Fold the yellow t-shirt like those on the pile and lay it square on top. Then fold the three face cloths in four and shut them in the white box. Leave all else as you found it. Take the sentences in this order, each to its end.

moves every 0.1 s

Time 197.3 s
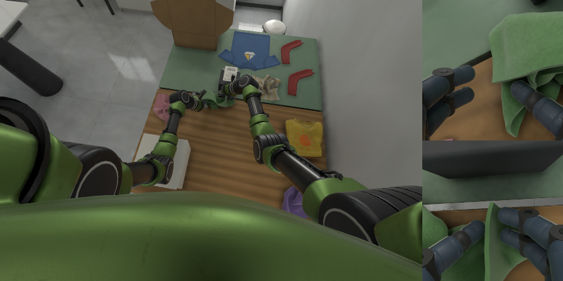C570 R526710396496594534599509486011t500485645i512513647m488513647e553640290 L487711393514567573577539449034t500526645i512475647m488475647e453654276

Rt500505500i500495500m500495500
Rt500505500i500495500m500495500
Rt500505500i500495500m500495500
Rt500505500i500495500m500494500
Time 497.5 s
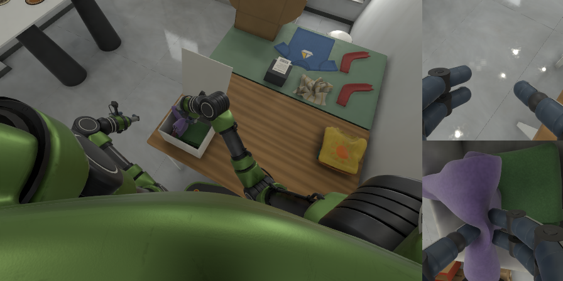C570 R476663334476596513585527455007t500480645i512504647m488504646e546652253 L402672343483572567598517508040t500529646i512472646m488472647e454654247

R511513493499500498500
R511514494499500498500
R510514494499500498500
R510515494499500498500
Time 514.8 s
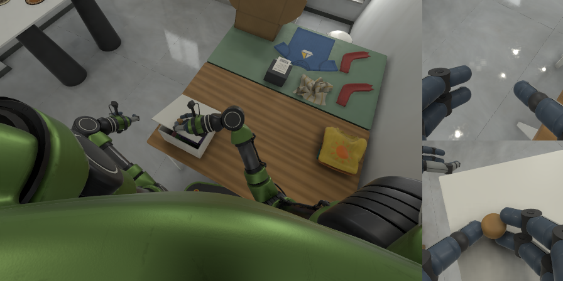C570 R470651323436563544571524566012t500483644i512516646m488509646e555654241 L402672343483572567598517508040t500529646i512472646m488472647e454654247

R496522488513499493500t500512496i500490496m500493497
R496522489513499493500t500513495i500488496m500491497
R497523490513500493500t500512496i500490496m500493497
R497523491513500494500t500514495i500488496m500492497
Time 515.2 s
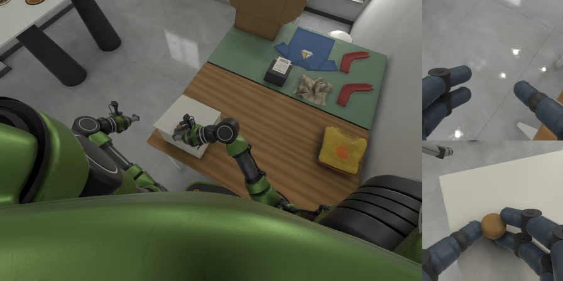C570 R469659319442561554572507569012t500483645i512516646m488509646e559654234 L402672343483572567598517508040t500529646i512472646m488472647e454654247

R498520492511500494500t500514494i500488495m500491496
R499516494509500495500
R500511496506500497500
R500508497504500498500
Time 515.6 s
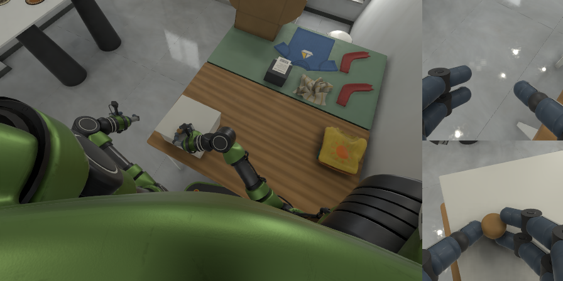C570 R468664318445558560572496570012t500483644i512516646m488509646e562654231 L402672343483572567598517508040t500529646i512472646m488472647e454654247

hold
hold
hold
R501500499501500500500
R501501499
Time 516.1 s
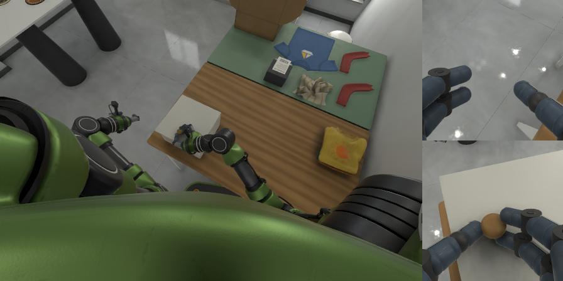C570 R468665318445557561572494569012t500483644i512515646m488509646e562654230 L402672343483572567598517508040t500529646i512472646m488472647e454654247

R501503498502500499500t500512496i500489496m500493498
R501504498503500499500t500513495i500488495m500492497
R501505498503500498500t500514495m500491497
R501505498503500498500t500512496i500489496m500493497
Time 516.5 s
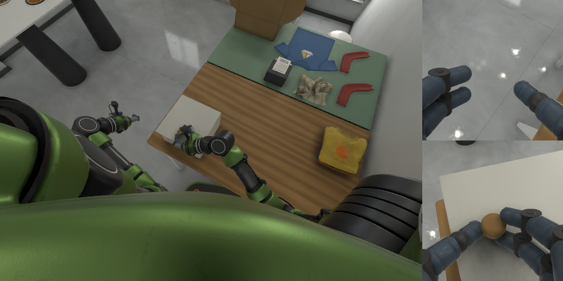C570 R468667318446556563571491569012t500483645i512515646m488508646e563654229 L402672343483572567598517508040t500529646i512472646m488472647e454654247

R501504498503500499500t500514495m500492497
R501503498t500515494i500488495
Rm500491496
R501500499
Rt500512496i500489496m500493497
Rt500514495m500492497
Rt500510497i500491497m500495498
Rt500507498i500493498m500496499
Rt500502499i500498499m500499499
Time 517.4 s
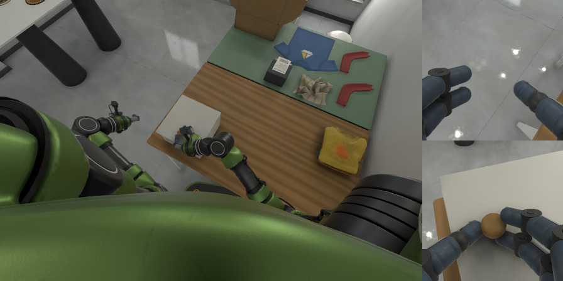C570 R468668317447555564571489569014t500482645i512516646m488509646e564654229 L402672343483572567598517508040t500529646i512472646m488472647e454654247

Rt500499500i500501500m500501500
Rt500498500i500502500m500502500
Rt500497500i500503500m500503500
Rt500496500i500504500m500505500
Rt500488500i500512500m500521500
Rt500481500i500520500m500528499
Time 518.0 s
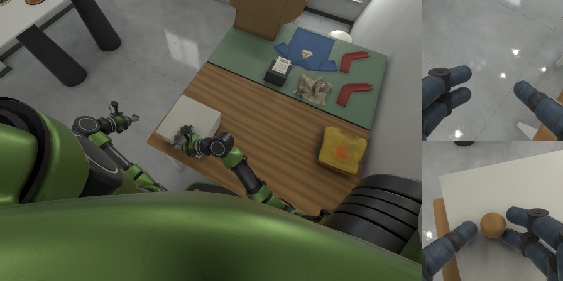C570 R468668317447555564571489569031t500474645i512524646m488520647e564654229 L402672343483572567598517508040t500529646i512472646m488472647e454654247

Rt500475500i500526500m500532500
Rt500480500m500523500
Rt500488500
hold
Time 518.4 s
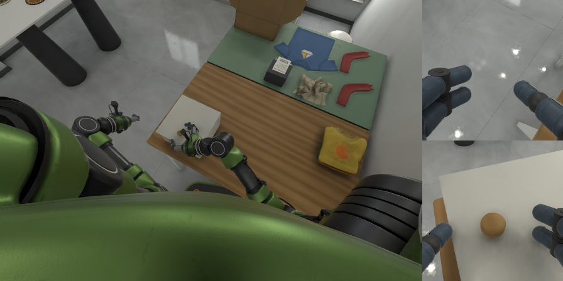C570 R468668317447555564571489569079t500451646i512547646m488547647e564654229 L402672343483572567598517508040t500529646i512472646m488472647e454654247

Ri500502500
hold
Ri500501500
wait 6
R501496498
R503491496
R506483495500500499500
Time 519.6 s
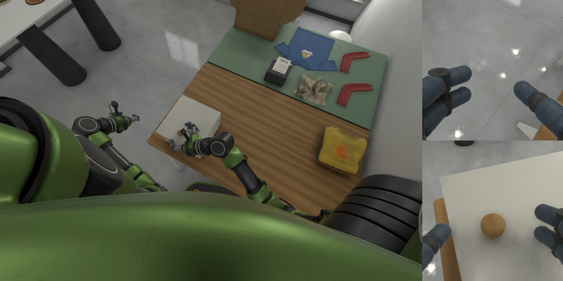C570 R468667317447555564571489569080t500451646i512548646m488548646e564654229 L402672343483572567598517508040t500529646i512472646m488472647e454654247

R509476496
R515471503502502501500
R521469512503505502500
R529474521504508502500
